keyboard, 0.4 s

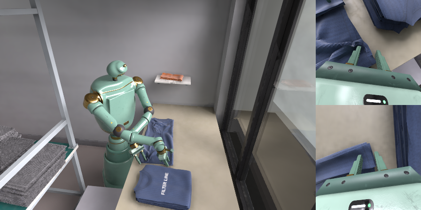R 80 1056 1054, 36 93 3, -18 10 -98, 35. L -113 1059 1076, 45 80 -38, -72 8 -68, 43. Base. Camera 1877, 0 47 88, 100 -1 0

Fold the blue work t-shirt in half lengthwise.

R> a1 f6
